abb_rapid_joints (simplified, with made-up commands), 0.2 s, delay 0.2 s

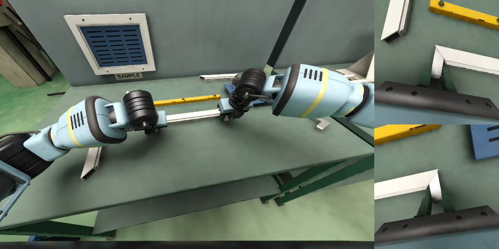R joints 125 37 -98 96 -103 71 51, 611 -170 21, 34 6 -94, 20 -98 1, 23. L joints 99 31 -70 113 -135 102 80, 551 133 22, 49 9 -87, 18 -98 -1, 23. Torso joints 351. Base. Head 0 47. Camera 212 0 402, 68 0 -73, 0 -100 0
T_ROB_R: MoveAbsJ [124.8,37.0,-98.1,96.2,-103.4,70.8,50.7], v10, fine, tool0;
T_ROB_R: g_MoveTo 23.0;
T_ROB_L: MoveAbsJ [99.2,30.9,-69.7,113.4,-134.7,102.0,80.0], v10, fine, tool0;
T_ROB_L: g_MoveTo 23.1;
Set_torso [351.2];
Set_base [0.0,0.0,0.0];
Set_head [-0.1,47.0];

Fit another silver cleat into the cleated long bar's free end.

T_ROB_R: MoveAbsJ [123.3,31.1,-96.5,83.9,-101.1,69.2,43.9], v300, fine, tool0;
T_ROB_R: g_MoveTo 12.9;
T_ROB_L: MoveAbsJ [100.3,30.1,-68.9,104.7,-134.6,96.0,73.5], v200, fine, tool0;
T_ROB_L: g_MoveTo 12.8;
Set_base [0.1,0.0,0.0];
